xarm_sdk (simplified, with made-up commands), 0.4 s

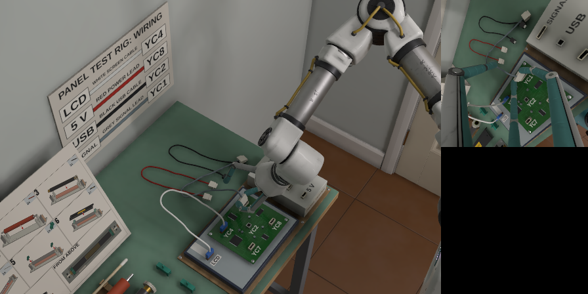R 529 -138 75, 51 -8 -86, -85 11 -52, 47, tips 0 -51 199, 17 8 202, -18 8 202. Base. Camera 142 731 1437, 29 -56 -78, -89 -46 0
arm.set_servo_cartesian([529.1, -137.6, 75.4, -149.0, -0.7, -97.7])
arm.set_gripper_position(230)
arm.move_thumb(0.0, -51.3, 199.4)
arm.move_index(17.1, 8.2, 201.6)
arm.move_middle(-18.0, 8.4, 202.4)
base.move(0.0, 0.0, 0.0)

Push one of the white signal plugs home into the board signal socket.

arm.set_servo_cartesian([524.4, -139.3, 76.7, -140.3, 0.3, -99.7])
arm.set_gripper_position(158)
arm.move_thumb(0.0, -51.6, 199.7)
arm.move_index(9.3, 6.9, 199.4)
arm.move_middle(-9.6, 7.1, 200.5)
